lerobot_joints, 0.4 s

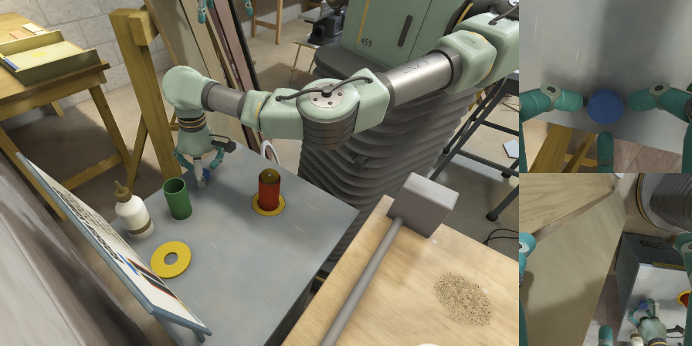R joints -9 135 12 118 -74 83 95, 359 -363 305, 0 0 -100, 0 100 0, 142, tips 0 -82 147, 71 41 147, -71 41 147. L joints 75 -4 -82 56 -142 107 95, 563 -61 23, 0 0 -100, 34 94 0, 48, tips 0 32 133, 28 -16 133, -27 -16 132. Torso joints 262. Base. Camera 677 446 523, -35 -62 -71, -88 48 1
{"right_j1.pos": -8.8, "right_j2.pos": 134.5, "right_j3.pos": 11.6, "right_j4.pos": 118.3, "right_j5.pos": -73.9, "right_j6.pos": 83.3, "right_j7.pos": 95.4, "right_grip.pos": 100, "right_thumb_x.pos": 0.0, "right_thumb_y.pos": -81.8, "right_thumb_z.pos": 146.7, "right_index_x.pos": 70.7, "right_index_y.pos": 40.8, "right_index_z.pos": 146.7, "right_middle_x.pos": -70.7, "right_middle_y.pos": 40.8, "right_middle_z.pos": 146.7, "left_j1.pos": 75.0, "left_j2.pos": -3.7, "left_j3.pos": -82.2, "left_j4.pos": 56.0, "left_j5.pos": -141.6, "left_j6.pos": 107.4, "left_j7.pos": 94.5, "left_grip.pos": 34, "left_thumb_x.pos": 0.0, "left_thumb_y.pos": 31.7, "left_thumb_z.pos": 132.7, "left_index_x.pos": 27.7, "left_index_y.pos": -16.1, "left_index_z.pos": 132.5, "left_middle_x.pos": -27.5, "left_middle_y.pos": -15.9, "left_middle_z.pos": 132.4, "t1.pos": 262.4, "forward.pos": 0.0, "left.pos": 0.0, "turn_left.pos": 0.0}

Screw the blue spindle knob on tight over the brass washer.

{"right_j1.pos": -8.8, "right_j2.pos": 134.5, "right_j3.pos": 11.6, "right_j4.pos": 118.3, "right_j5.pos": -73.9, "right_j6.pos": 83.3, "right_j7.pos": 95.4, "right_grip.pos": 100, "right_thumb_x.pos": 0.0, "right_thumb_y.pos": -81.8, "right_thumb_z.pos": 146.7, "right_index_x.pos": 70.7, "right_index_y.pos": 40.8, "right_index_z.pos": 146.8, "right_middle_x.pos": -70.7, "right_middle_y.pos": 40.8, "right_middle_z.pos": 146.8, "left_j1.pos": 74.0, "left_j2.pos": -4.0, "left_j3.pos": -82.4, "left_j4.pos": 55.3, "left_j5.pos": -141.9, "left_j6.pos": 106.3, "left_j7.pos": 94.7, "left_grip.pos": 34, "left_thumb_x.pos": 0.0, "left_thumb_y.pos": 31.6, "left_thumb_z.pos": 132.8, "left_index_x.pos": 28.2, "left_index_y.pos": -16.5, "left_index_z.pos": 133.2, "left_middle_x.pos": -27.7, "left_middle_y.pos": -16.2, "left_middle_z.pos": 132.4, "t1.pos": 262.4, "forward.pos": -0.2, "left.pos": 0.0, "turn_left.pos": 0.0}
